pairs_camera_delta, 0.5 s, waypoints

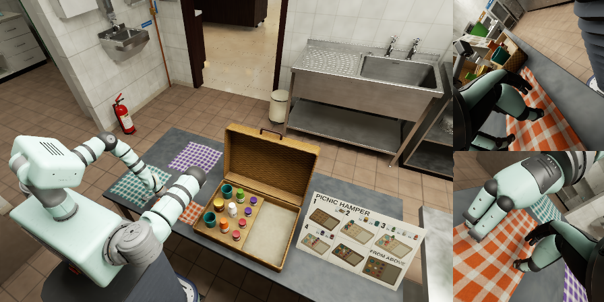R -254 265 1337, 5 71 70, -89 -29 36, 44, tips 12 11 105, 18 67 105, 3 68 106. L -290 316 1287, 5 71 70, -89 -29 36, 44, tips 13 -11 105, 18 -68 105, 3 -68 106. Base. Camera 1944, -5 -71 -70

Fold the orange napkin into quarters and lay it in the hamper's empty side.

R: position x=+0 y=+14 z=+11 rotation rx=+0.0 ry=-0.2 rz=-0.3 thumb thumb_x=+0 thumb_y=+0 thumb_z=+0 index index_x=+0 index_y=-1 index_z=+0 middle middle_x=+0 middle_y=-1 middle_z=+0 | L: position x=+1 y=+14 z=+11 rotation rx=-0.1 ry=-0.4 rz=-0.3 thumb thumb_x=+0 thumb_y=+0 thumb_z=+0 index index_x=+0 index_y=+1 index_z=+0 middle middle_x=+0 middle_y=+1 middle_z=+0 | base forward=+0 left=+0 turn_left=+0.0
